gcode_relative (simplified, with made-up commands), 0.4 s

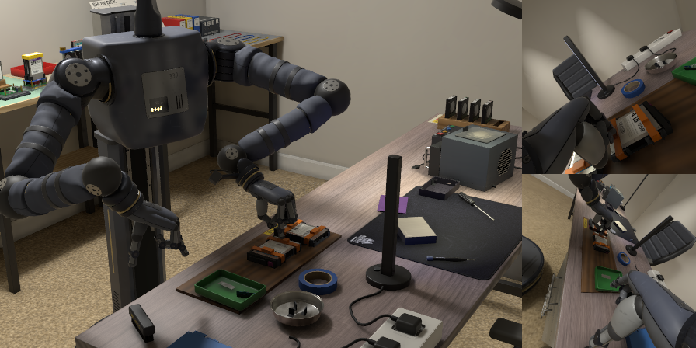R 527 -267 115, 1 0 -100, 23 97 0, 67, tips 15 -10 124, 15 100 126, 6 44 74, -10 40 66, -22 39 59. L 488 81 45, 35 2 -94, -89 -31 -34, 0, tips 21 -44 80, 17 -47 124, 6 -44 75, -10 -40 67, -22 -38 60. Base. Camera 1704 -905 798, -74 57 -36, 61 79 -1

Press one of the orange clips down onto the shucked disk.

T1 G91 G1 X0.0 Y0.0 Z0.0 A0.0 B0.0 C0.0 S67.1
T2 G91 G1 X4.4 Y-15.1 Z22.8
